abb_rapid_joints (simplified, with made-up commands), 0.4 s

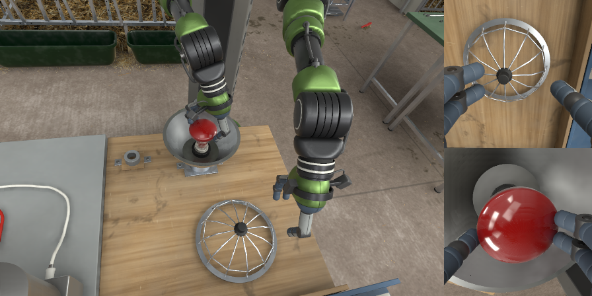R joints -36 30 60 17 -65 144, 546 139 168, -7 -17 -98, -37 -91 18, 69, tips 0 -44 145, 12 42 146, -12 42 147. L joints 13 41 46 -8 -48 -167, 749 384 213, 0 -1 -100, 92 38 0, 63, tips 0 41 145, 12 -40 147, -12 -40 147. Torso joints 827. Base. Camera 1019 250 715, -61 -7 -79, -26 96 12
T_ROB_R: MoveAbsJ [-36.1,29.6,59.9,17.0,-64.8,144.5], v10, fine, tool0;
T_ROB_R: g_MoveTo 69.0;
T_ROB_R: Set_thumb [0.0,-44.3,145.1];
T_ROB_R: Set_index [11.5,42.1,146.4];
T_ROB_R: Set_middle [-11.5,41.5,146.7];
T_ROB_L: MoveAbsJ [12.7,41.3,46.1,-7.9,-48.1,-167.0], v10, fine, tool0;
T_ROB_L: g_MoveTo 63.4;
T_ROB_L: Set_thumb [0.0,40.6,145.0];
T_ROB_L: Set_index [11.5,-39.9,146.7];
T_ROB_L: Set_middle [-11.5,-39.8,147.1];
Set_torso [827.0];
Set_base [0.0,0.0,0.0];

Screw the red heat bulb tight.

T_ROB_R: MoveAbsJ [-35.8,29.1,61.2,16.7,-65.0,144.8], v20, fine, tool0;
T_ROB_R: g_MoveTo 69.7;
T_ROB_R: Set_thumb [0.0,-45.8,145.1];
T_ROB_R: Set_index [11.5,42.7,146.4];
T_ROB_R: Set_middle [-11.5,42.1,146.7];
T_ROB_L: MoveAbsJ [12.7,41.4,45.9,-7.9,-48.0,-167.0], v10, fine, tool0;
T_ROB_L: g_MoveTo 53.2;
T_ROB_L: Set_thumb [0.0,35.6,146.0];
T_ROB_L: Set_index [11.5,-34.9,146.7];
T_ROB_L: Set_middle [-11.5,-34.8,147.1];
Set_base [-0.1,0.1,0.0];
